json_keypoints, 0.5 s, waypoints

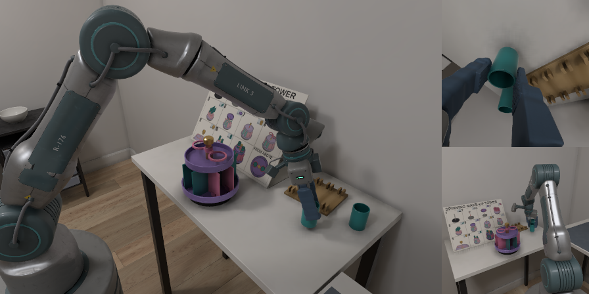R 626 -249 860, 23 -24 -94, 74 67 1, 39. Base. Camera 98 -618 1370, 49 72 -49, 82 -57 -2
{"arm": {"points": [598.4, -219.4, 973.1, 604.2, -268.6, 859.9, 647.7, -229.0, 860.2]}, "base": [0.0, 0.0, 0.000]}

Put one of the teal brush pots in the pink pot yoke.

{"arm": {"points": [597.4, -219.6, 1005.1, 605.3, -266.8, 891.8, 644.5, -231.1, 892.1]}, "base": [0.1, 0.1, 0.000]}
